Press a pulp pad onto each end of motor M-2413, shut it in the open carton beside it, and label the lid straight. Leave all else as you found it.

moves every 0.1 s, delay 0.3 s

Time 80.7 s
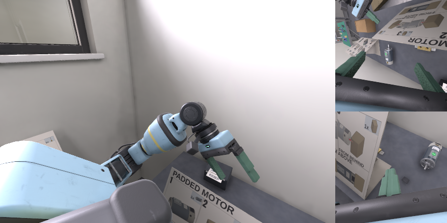C524 R585623260515558580596472502000e613556158 L547582323552572454472565571109e460592347 E555524

L502509535518513489489
L502517536519512488500
L503525536519512487473
L502532537519511487500
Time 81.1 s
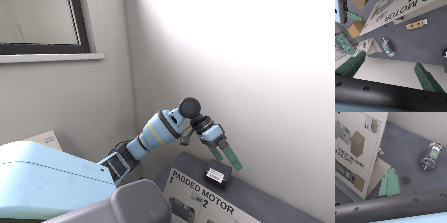C524 R584622260515558580596472502000e612556158 L548585338556574462499546589109e457591348 E555524

L502537538520509487482
L502540538520509487500
L502539537520509486482
L502539536520509486500
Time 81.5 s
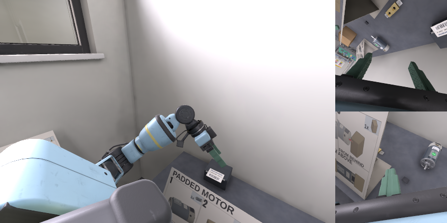C524 R585622260515558580596472502000e612556158 L549598354565571473521517596068e450595345 E555524

L501538535520509487491
L499535530521508487500
L497533524521507488500
L494529516522506489500
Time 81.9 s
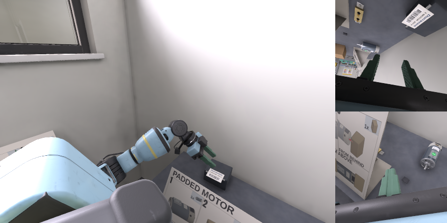C524 R585622260515558580596472502000e613556158 L549614368574565482534487593044e446600342 E555524

L493526510523505490500
L491525508523504490500
L490525507523504490500
L490524507523504491500
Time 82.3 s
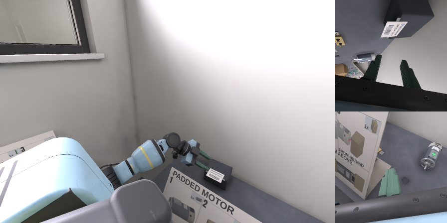C524 R585622260515558580596472502000e612556158 L547629378584554494539449577043e441609334 E555524

L491522506522504491500
L493518505518503492500
L494514504514502494500
L497508502508501497500
